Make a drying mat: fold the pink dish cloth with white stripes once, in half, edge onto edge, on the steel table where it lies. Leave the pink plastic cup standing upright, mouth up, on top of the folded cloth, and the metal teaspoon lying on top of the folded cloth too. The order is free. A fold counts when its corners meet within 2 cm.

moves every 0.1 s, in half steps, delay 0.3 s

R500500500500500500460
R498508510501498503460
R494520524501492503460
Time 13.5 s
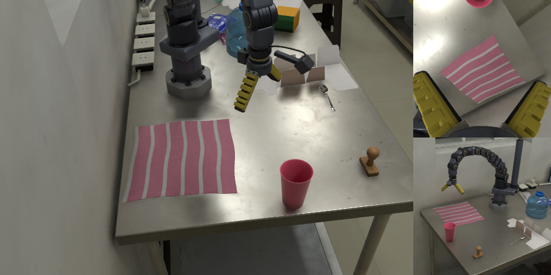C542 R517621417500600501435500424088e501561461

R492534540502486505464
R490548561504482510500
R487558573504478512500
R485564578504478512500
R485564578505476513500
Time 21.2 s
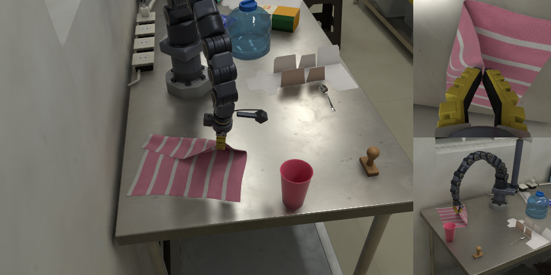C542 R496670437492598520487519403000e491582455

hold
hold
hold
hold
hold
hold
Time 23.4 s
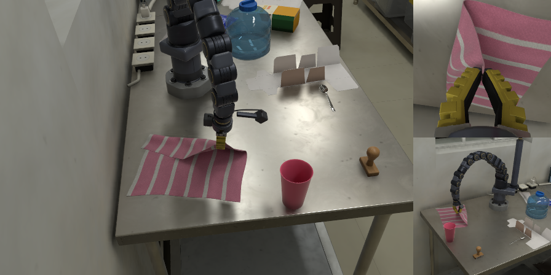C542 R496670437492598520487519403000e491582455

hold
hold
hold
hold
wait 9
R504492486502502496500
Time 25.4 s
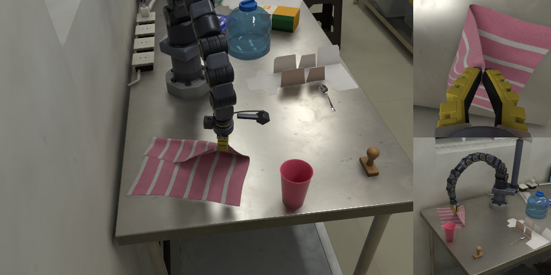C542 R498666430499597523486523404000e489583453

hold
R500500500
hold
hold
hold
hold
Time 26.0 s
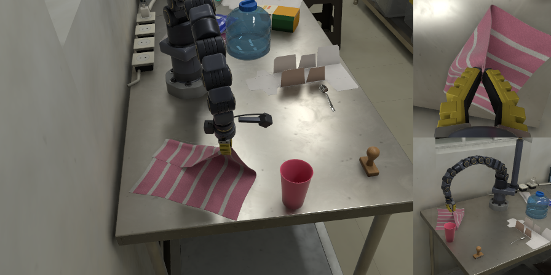C542 R499663424504597526486526404000e490585450

hold
hold
hold
hold
hold
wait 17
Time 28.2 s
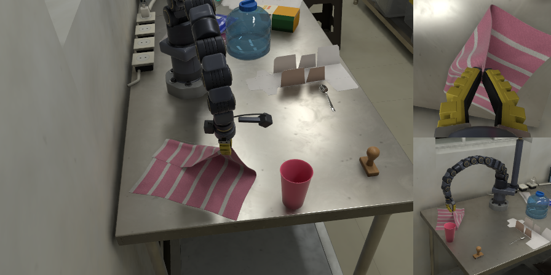C542 R499663424504597526486526404000e490585450

hold
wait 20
R491508490500512500500
R481518479500526500500
R468530467500542500500
R462542460500556500500
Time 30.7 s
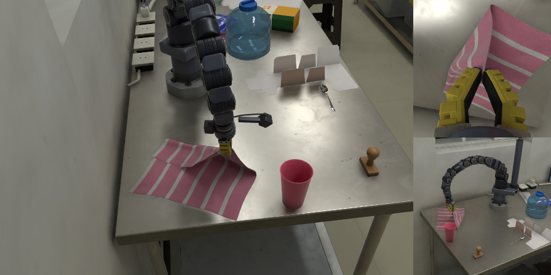C542 R499663424504597525485526405000e489586449

R465556459500564500500
R470562462498564499500
R481568468498554499500
R488566476500542500500
R492556484500528500500
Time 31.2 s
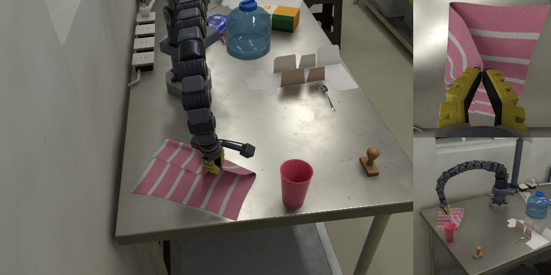C542 R491672416514597522447526419000e483597445

R496542490500516500500
R500520496500508500500
R500506500
hold
hold
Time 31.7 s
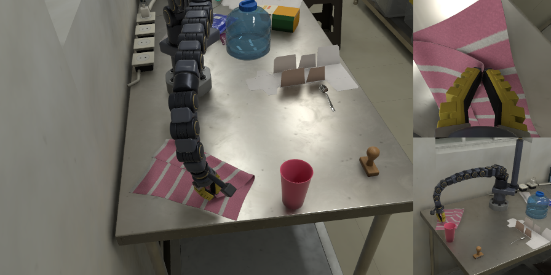C542 R488688410521597516423526442000e481613442

hold
R500500500500500500512
hold
hold
hold
hold
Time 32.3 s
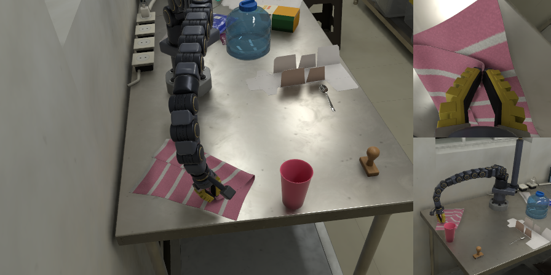C542 R488689409521597515422526443003e481614442

hold
R485498489
R473488482
R476458490499506502500
R488432508499516502500
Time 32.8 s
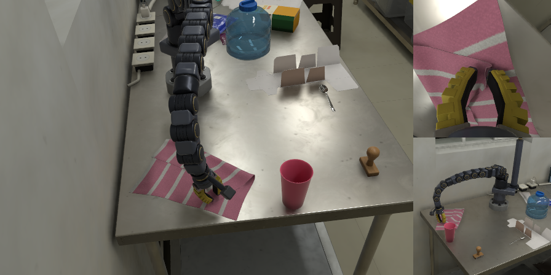C542 R488689409521597515422526443014e480615442

R498448532500534506500
R501480550500548511500e488430538
R502498562502556512500
R503500566501562513500
R503504566501564513500
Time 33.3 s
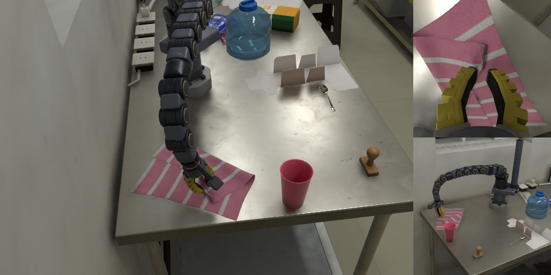C542 R483678412520597511412522459014e477600447

R503504564501562513500
R503502564501562513500
R502500562501562513500e478470517
R501504561501562513500
R498510562501560513500
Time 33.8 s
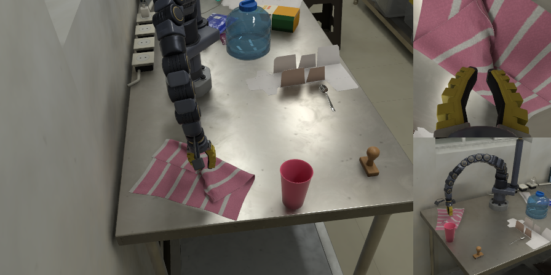C542 R484679428512599503401512508014e470592458

R498518551501548509500
R498530530502528505500
R501528509501512503500
R501514503
hold
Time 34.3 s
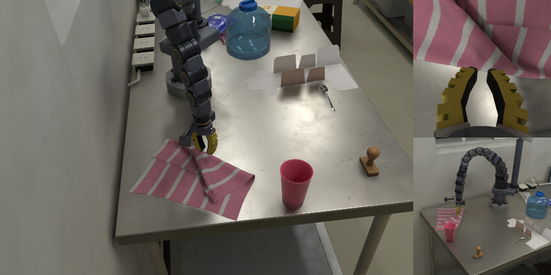C542 R485681444501600500418501557014e471586460

hold
R496508494501500498540
R489516489501500498540
R488518486500500500540
R490518487499500502540
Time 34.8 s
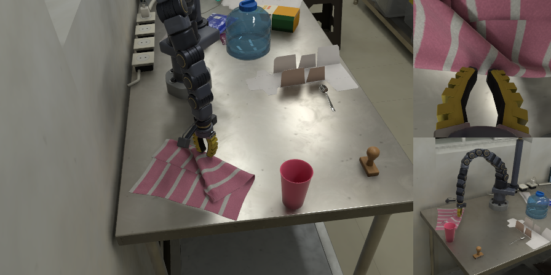C542 R485685445500600500421500561014e473589459

R493520491500502500533
R494520493
R495518496
R498516499
R500510500
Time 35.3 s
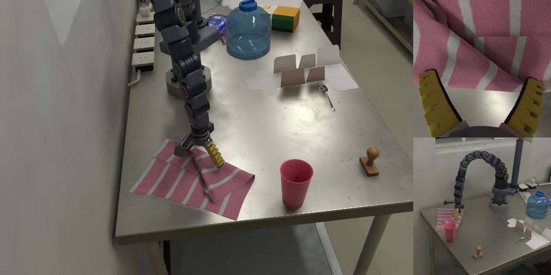C542 R482690442501600500422500562088e471595456

hold
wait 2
R500502500
R500506500
R500506500
R500506500
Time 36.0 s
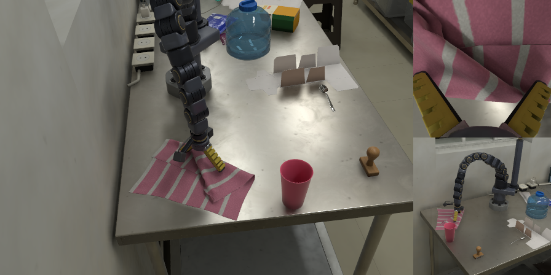C542 R482693442501600500421500562088e472597456

R501506498
R501506498
R500506500
R500506500
R500506500
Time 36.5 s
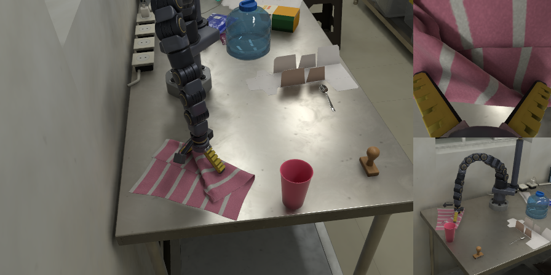C542 R482695442501600501422500562088e472599455

R500506500
R500500500
hold
hold
hold
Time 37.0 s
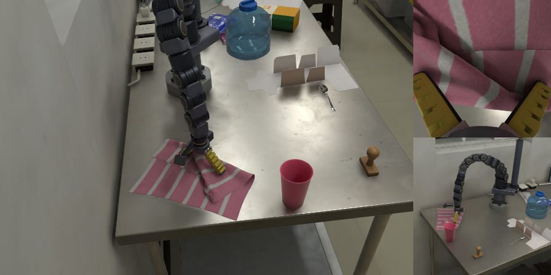C542 R482696442500600501422500562088e472599455

hold
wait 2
R504502510498498499500
R508502523
R510504534500498500500
R512504540500496500500
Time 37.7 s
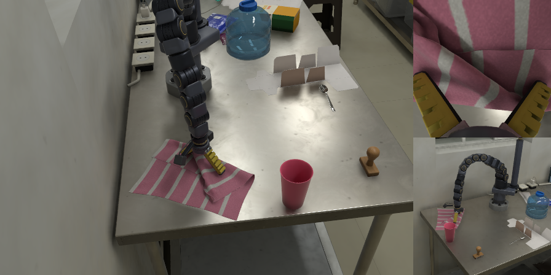C542 R482696442500600500422500562088e472599455

R514502540
R511504541501498498500
R512504540501498498500
R512504544500498500500
R512504540500498500500
